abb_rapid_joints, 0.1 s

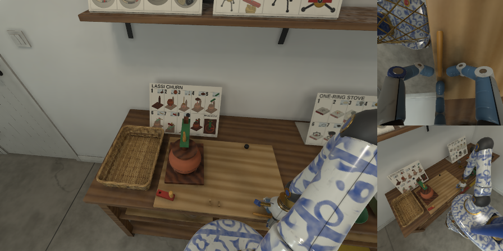R joints 38 41 3 138 -47 3 46, 300 -169 18, 0 0 -100, 81 -58 0, 28, tips 0 -22 133, 19 11 133, -19 11 132. Torso joints 579. Base. Camera 21 158 826, 70 7 -71, 9 -100 0
MoveAbsJ [38.1,40.7,3.0,137.6,-46.8,2.6,46.5], vmax, fine, tool0;
g_MoveTo 27.6;
Set_thumb [0.0,-21.7,132.7];
Set_index [18.8,11.2,132.8];
Set_middle [-18.9,11.0,132.4];
Set_torso [579.2];
Set_base [0.0,0.0,0.0];

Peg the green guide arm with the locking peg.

MoveAbsJ [37.9,40.7,2.9,137.5,-46.8,2.5,46.5], vmax, fine, tool0;
g_MoveTo 27.3;
Set_thumb [0.0,-20.2,132.7];
Set_index [17.8,10.3,132.7];
Set_middle [-18.5,11.0,132.1];
Set_base [-0.1,0.0,0.0];
